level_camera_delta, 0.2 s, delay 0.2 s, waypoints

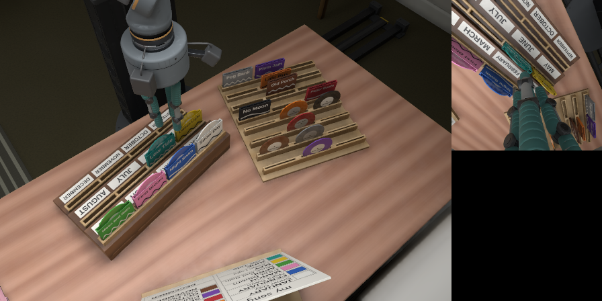R -106 606 464, 1 100 0, -72 1 69, 26. Base. Camera 764, 0 84 54, 100 0 0

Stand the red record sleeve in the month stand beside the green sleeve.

R589505548501513500500 B500500500
